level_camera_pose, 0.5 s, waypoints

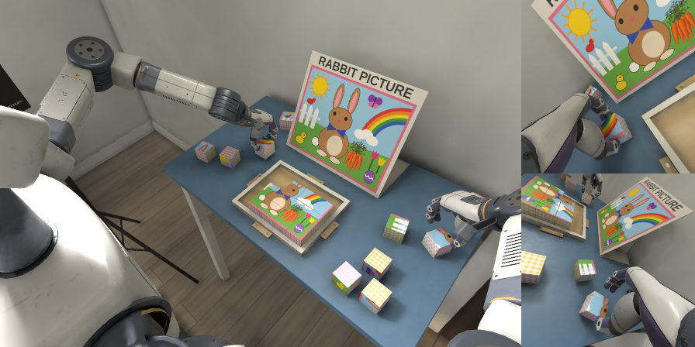R 350 663 402, 0 100 1, -28 -1 96, 54, tips 15 12 124, 24 81 125, 6 81 125, -10 40 66, -21 39 60. L -56 678 755, 0 100 0, -69 0 -72, 40, tips 15 -19 124, 23 -74 125, 6 -74 125, -10 -42 56, -22 -42 51. Base. Camera 1588, -7 73 68, 100 10 0
R587666351500600501472499596054t500500500i500500500m500500500r500500500l500500500 L486670439500600500431500428040t500500500i500500500m500500500r500500500l500500500 B500500500

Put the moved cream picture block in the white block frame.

R587666350500600501472500596054t500499500 L486670439500600500431500428025t501480496i499510498m500510497l501501501
